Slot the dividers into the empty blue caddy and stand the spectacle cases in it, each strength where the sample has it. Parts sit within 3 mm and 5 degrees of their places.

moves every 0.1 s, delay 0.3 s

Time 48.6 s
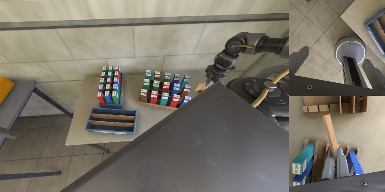C558 R593646361500600500531500405002e631552322 L378601264500600500582500557110e357514209 E465557

R436491485500486500500
R436492485499486500500e458506544 Le500500500
R435493485499486501500e448499547
R435493485500487501500e441490546
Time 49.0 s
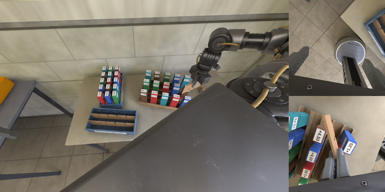C558 R570642356500600501546500411002e620555337 L378601263500600500582500557110e357514209 E465557

R435495484500487500500e431481543 Le500500500
R437496484499486500500e425473538
R437497485500486500500e420478530
R437498485500487500500e423488522
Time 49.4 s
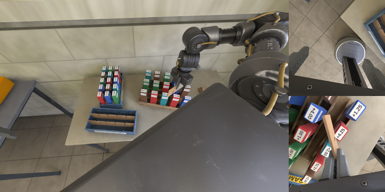C558 R542639349500600500563500422002e595552356 L378601263500600500582500557110e357514209 E465557

R437499484499487501500e425494513
R436500484499486501500e423488506
R437502485500486501500e426490500
R437503485500487500500
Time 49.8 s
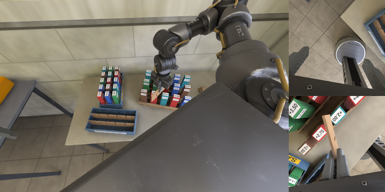C558 R515638343501600500577500437002e561545367 L378601263500600500582500557110e357513209 E465557

R436504484500487500500
R436505484500486501500
R437507485500486501500
R438509485500487501500
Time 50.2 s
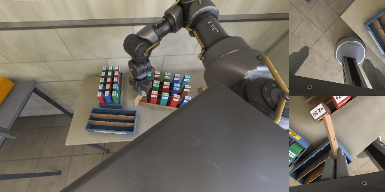C558 R488639337501600499588499453002e530543365 L378601263500600500582500557110e357514209 E465557

R438510485500487501500e445507474
R438514485501487501500e445509469
R439516486501487501500e448510466
R440520486500489500500e450516462 Le499498501
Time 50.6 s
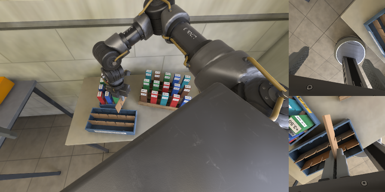C558 R461642330500600499596499472002e505546356 L378601263500600500582500557110e357514209 E465557

R443526487500492500500
R452533489501495501500
R460537492
R477532496
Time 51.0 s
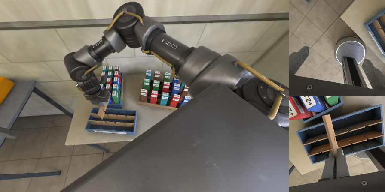C558 R435650324501600499599499489002e483553339 L378601264500600500582500557110e357514209 E465557

R490525499
R499514501
R501505501
hold
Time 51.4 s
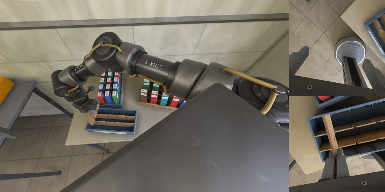C558 R421664321500600500600500492002e474565326 L378601264500600500582500557110e358514209 E465557

hold
hold
hold
R501499500
